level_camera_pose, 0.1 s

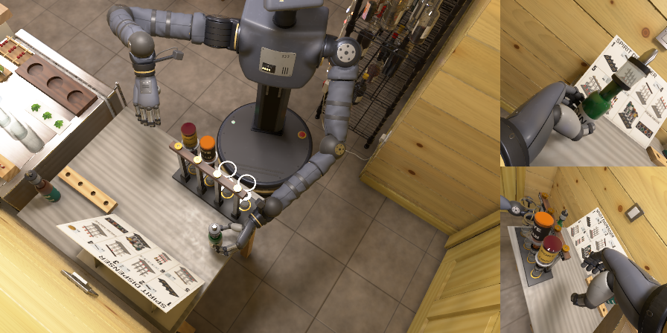R -246 1121 697, 0 100 0, 7 0 -100, 58, tips 15 10 124, 21 83 125, 4 83 125, -12 83 122, -28 86 109. L -52 1395 364, -97 24 -2, -2 0 100, 41, tips 16 -18 124, 21 -75 125, 4 -75 125, -13 -73 122, -27 -71 109. Base. Camera 1463, 4 91 42, 100 -4 0
R439780424500600500507500400058t500500500i500500500m500500500r500500500l500500500 L487849341403524498498500600041t500500500i500500500m500500500r500500500l500500500 B500500500

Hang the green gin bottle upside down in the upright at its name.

Rt500499500 L487846341403524499499500600027t500464488i500520495m501512497r501506499
